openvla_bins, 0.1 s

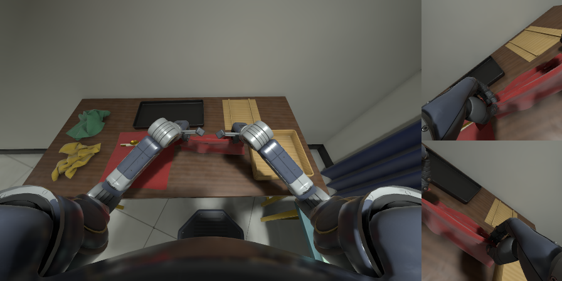R 106 0 641, -6 53 84, 0 -85 53, 0, tips 16 42 122, 21 57 124, 4 57 124, -13 54 122, -27 57 110. L -109 -9 647, 6 53 84, -1 85 -53, 0, tips 16 -43 122, 21 -57 124, 5 -58 124, -12 -55 121, -28 -57 109. Base. Head 0 57. Camera 674, 0 -54 -84

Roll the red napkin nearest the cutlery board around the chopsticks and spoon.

128 128 128 128 128 128 0 128 128 128 128 128 128 128 128 128 128 128 128 128 128 128 128 128 128 128 128 128 0 128 128 128 128 128 128 128 128 128 128 128 128 128 128 128 128 128 128 128 128
